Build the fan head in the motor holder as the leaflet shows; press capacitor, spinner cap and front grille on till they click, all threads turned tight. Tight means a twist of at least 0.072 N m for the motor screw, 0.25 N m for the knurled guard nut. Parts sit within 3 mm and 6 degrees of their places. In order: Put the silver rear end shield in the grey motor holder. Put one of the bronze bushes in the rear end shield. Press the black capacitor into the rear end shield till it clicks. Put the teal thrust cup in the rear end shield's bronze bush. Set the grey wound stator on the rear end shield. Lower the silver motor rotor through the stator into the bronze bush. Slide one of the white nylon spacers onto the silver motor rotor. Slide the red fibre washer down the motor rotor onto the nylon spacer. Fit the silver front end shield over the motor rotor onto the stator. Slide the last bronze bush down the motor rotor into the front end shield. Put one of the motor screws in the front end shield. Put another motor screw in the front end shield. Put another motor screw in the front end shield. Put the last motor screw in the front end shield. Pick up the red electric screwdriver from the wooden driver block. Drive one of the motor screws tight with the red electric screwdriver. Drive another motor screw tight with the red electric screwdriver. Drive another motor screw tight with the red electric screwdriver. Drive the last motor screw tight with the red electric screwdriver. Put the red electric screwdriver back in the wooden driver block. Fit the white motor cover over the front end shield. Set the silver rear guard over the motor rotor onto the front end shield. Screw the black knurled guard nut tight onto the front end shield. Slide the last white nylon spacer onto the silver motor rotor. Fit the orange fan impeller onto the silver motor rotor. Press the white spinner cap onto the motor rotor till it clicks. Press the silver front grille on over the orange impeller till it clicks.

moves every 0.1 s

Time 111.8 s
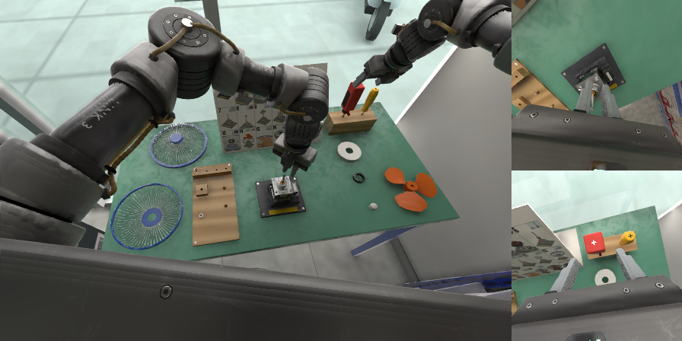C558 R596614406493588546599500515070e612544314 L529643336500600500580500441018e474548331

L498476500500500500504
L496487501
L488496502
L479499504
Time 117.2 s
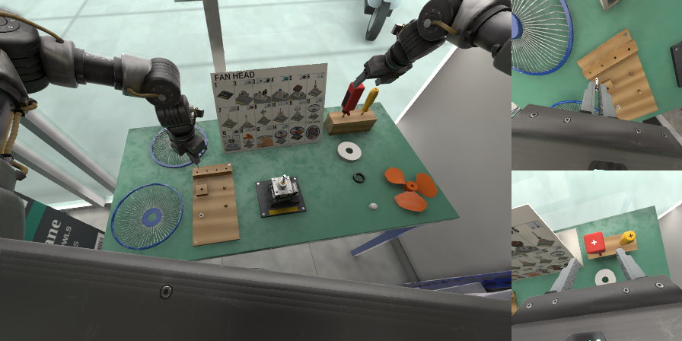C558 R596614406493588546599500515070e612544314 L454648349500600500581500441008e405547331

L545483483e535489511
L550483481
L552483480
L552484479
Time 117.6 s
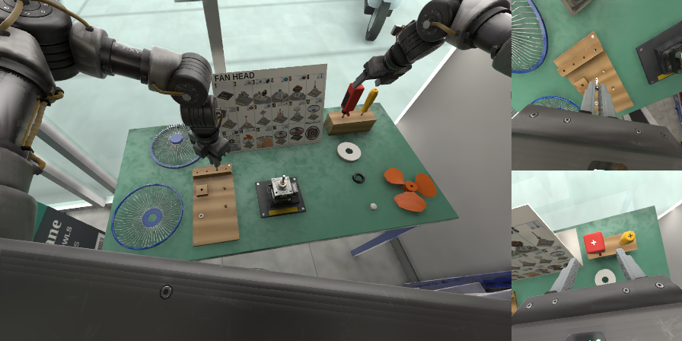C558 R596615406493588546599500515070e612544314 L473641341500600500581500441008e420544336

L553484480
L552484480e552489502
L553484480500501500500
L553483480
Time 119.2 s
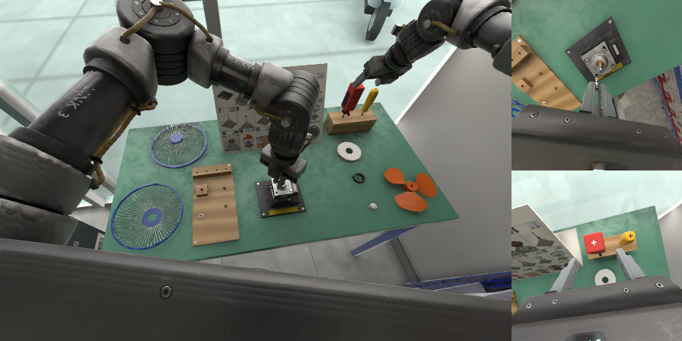C558 R596615406493588546599500515070e612544313 L520640324500600500580500441008e466545334

hold
hold
hold
L500500500
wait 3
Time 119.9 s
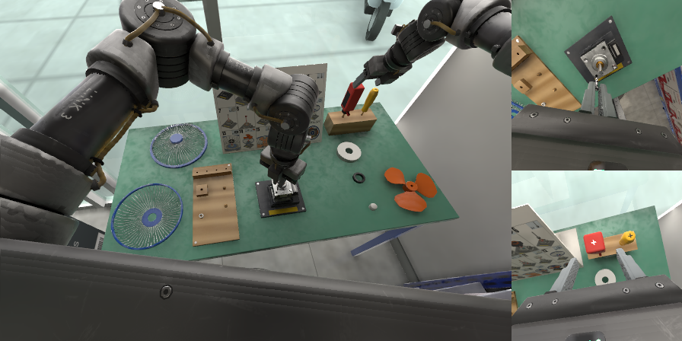C558 R596615406493588546599500515070e612544314 L520641324500600500580500441008e466546334

R499503501 L500502500
R498507502 L500505500
R497514506 L500509500
R497520509500499500500 L499511500500500501500
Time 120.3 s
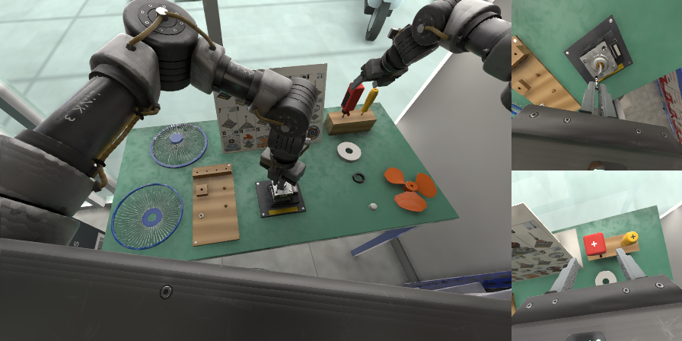C558 R595619408493588546599500516070e610546315 L520643324500600500580500441008e466547334

R497525512 L499512500
R498525513 L500511500
R498526513 L500511500e502505500
R498526513 L500511500
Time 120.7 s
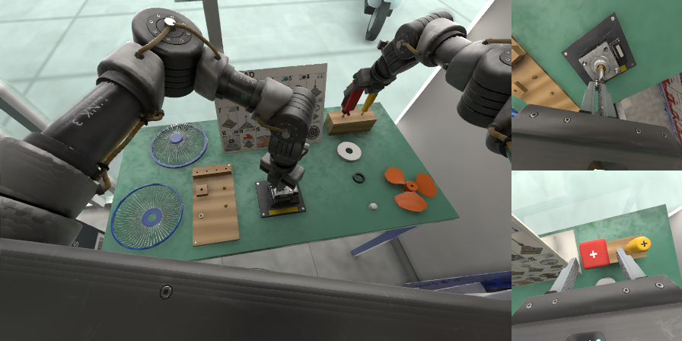C558 R594629413492588546599500516070e601554319 L520648324499600500580501441008e468550334

R498525512 L500512499
R498520511e455526509 L500512499
R498513508e466521505 L500512499
R498505505 L500510500
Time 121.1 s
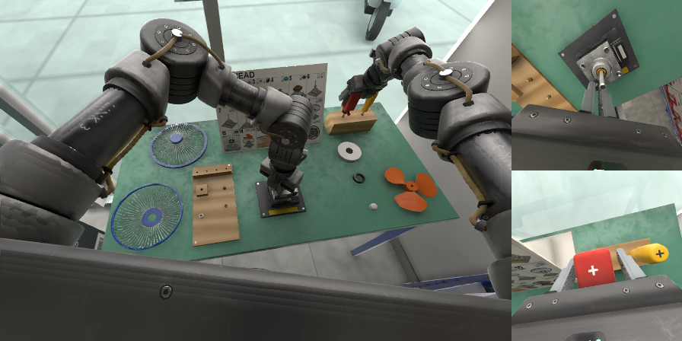C558 R594637416492588546599500516070e585564322 L520653324499600500580501440008e469554333

R500502502 L500508500
L500505500
L500502500501500500500
hold
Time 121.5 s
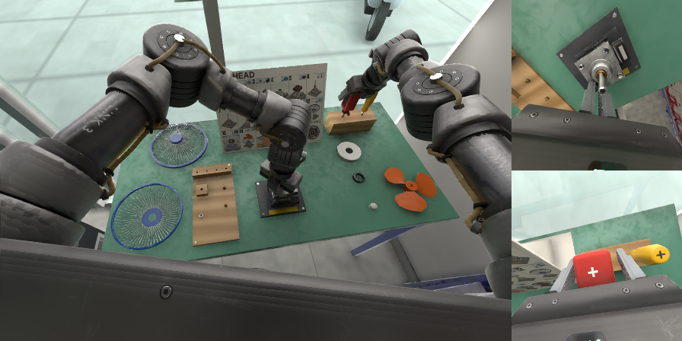C558 R593637417492588546599500516070e583565323 L520655324499600500580501441008e469556334

hold
hold
R501500500500500500460 L500501500500500500510
R500500500500500500460
R500500500500500500460
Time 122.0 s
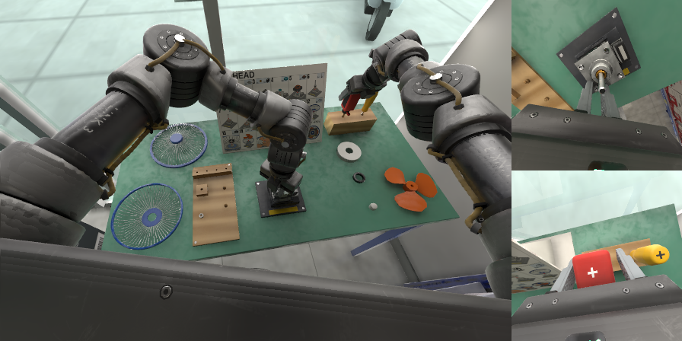C558 R593637417492588546599500516061e583565323 L520655324499600500580501441018e469556334

R500500500500500500460
R500500500500500500460
R499500499500500500490
R499499499500500500490 L499498500
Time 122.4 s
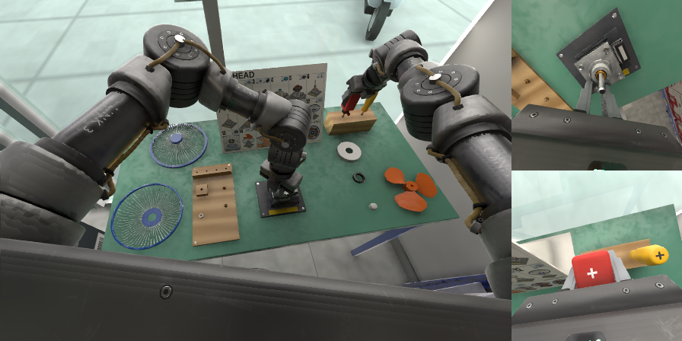C558 R594637417493588546599500516042e583565323 L520655324499600500580501440018e469556334

R499493500500500500490e507491500 L499493500
R499485500e514482500 L500485500
R500471499500500501500e518473499 L500473500
R500461498e516470499 L500464499
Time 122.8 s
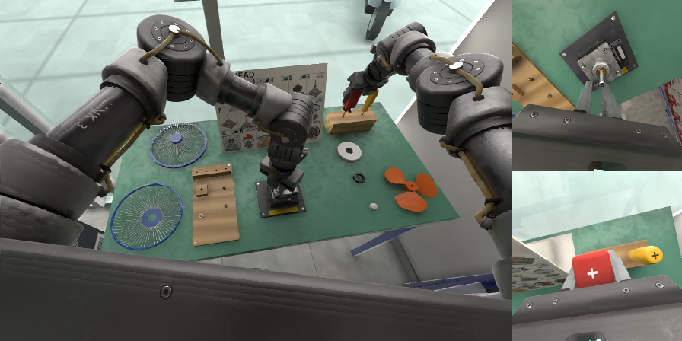C558 R593632417493588546599499516042e587559322 L520649324499600500580501441018e468551333

R500460499e511472499 L500464499
R499464499e507475499 L499471498500500500506
R498475498 L496482500
R496485495499499500500 L492492501500501500500
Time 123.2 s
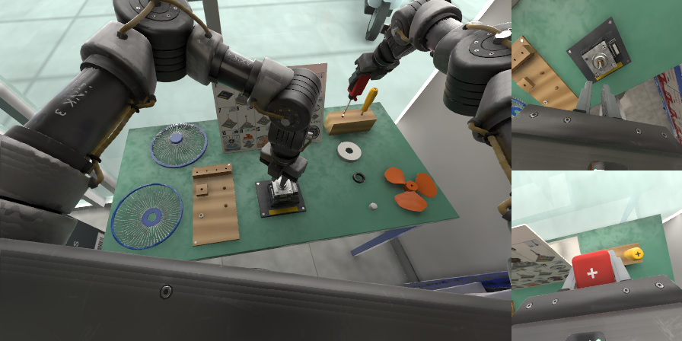C558 R593618417492588547599500516042e592549322 L520637324499600501580501440024e466542334

R490493488499496500500 L484498502499503500500
R483494481499494500500 L474500502499504500500
R476493471499491499500 L462501504500506500500e465495507
R469493463498488499500 L453504504500507500500
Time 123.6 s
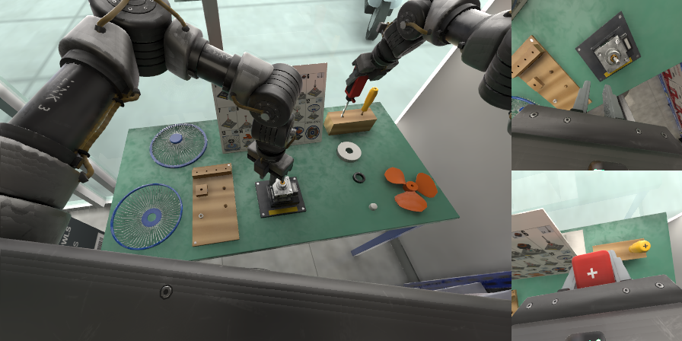C558 R587616409490589544597499524042e603543317 L509637325500600500577500436024e456541336

R464493458498487500500 L446507505500508500500
R462494456498486500500e525487486 L445509505500508500500
R462494457498486500500e519488488 L445510506500508500500
R463495456498486500500e515491490 L445511506500509500500
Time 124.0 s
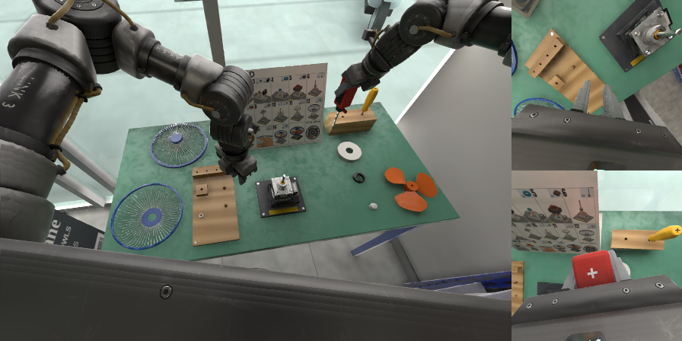C558 R572613392482590540591499542042e614538311 L487640327500600500569500427024e435542338

R463495455499486501500e512493492 L444512506500509501500
R462495455499486501500e508493494 L445511505500509501500
R462495456499486501500e505495496 L446510505500508500500
R462495456499486501500e501494498 L445511506500508500500
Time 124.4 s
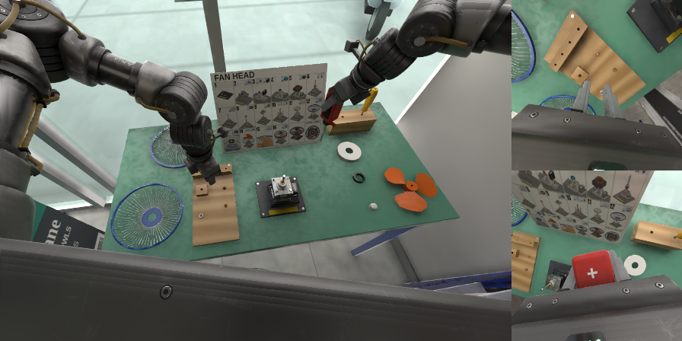C558 R557612374475590535581500559042e618535309 L464645330500600500559500419024e412545334

R462495456499486501500 L444511506500508500500
R462495456500485501500 L445511506500509500500
R462495456500485501500 L445511505500509500500e452504475
R462496456500486501500 L446511506500508500500e453507472
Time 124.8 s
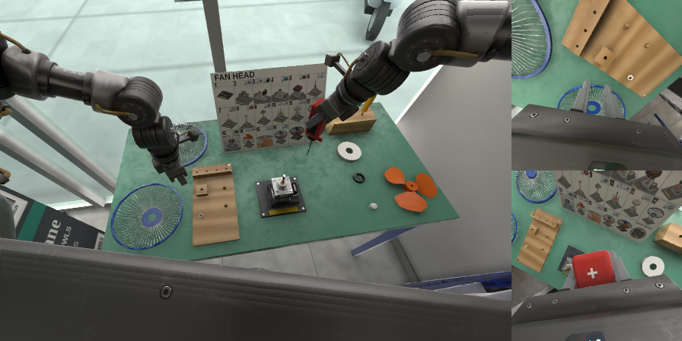C558 R542610356467590530567500574042e618534308 L441650332500600500548500412024e391547325

R465496460501488502500 L446510506500508500500e455513469
R469498464501489502500 L445511506500508501500e459511469
R476499472500491501500 L448511505500508501500e467508472
R483499480500493501500 L453510506501508500500e471507473
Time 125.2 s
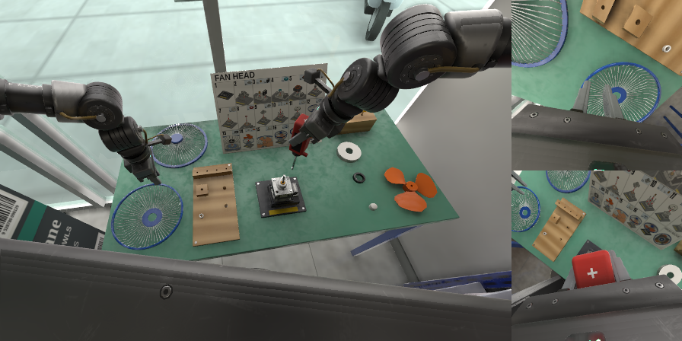C558 R529609341461589525554500584042e615533311 L419654335500600500538500407024e374552312

R492502489e498502502 L462511504500506500500e477511476
R497504495e498503502 L471511503500504500500
R499506499500499500500e498503502 L483511502500503500500
R500508500 L491512501
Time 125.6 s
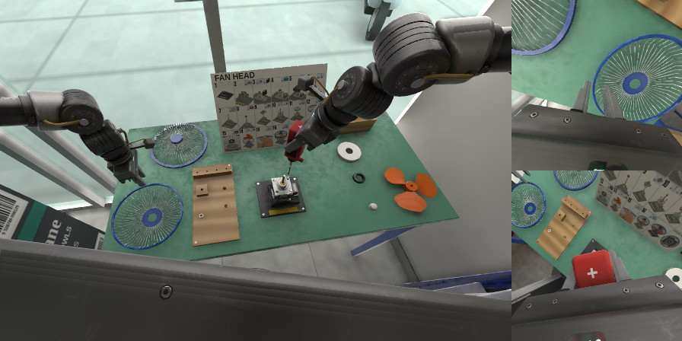C558 R527611338460588524551500586042e613534312 L406659336501600499531499405024e367555305

R501504500 L497509501
L500507500501500501500
L501504500
L501501499
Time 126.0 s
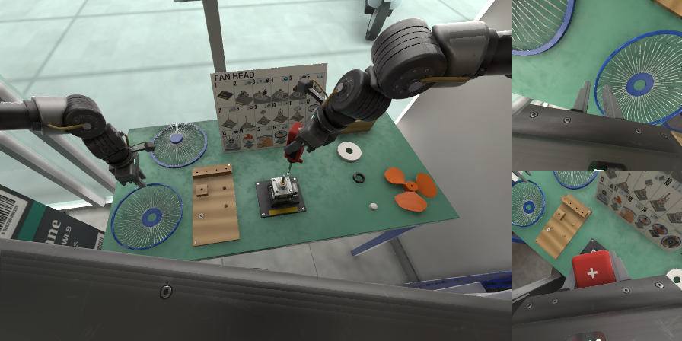C558 R527612338460588524551500586042e613535312 L406662336500600500531500405024e367557305

hold
hold
hold
R500500499
R500501499
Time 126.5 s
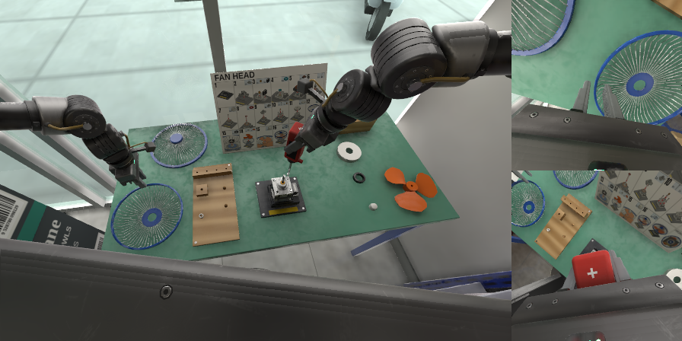C558 R527612338460588524551500586042e613535312 L406662336500600500531500405024e367557305

R501503499
R501504500
R501506500
R500507500
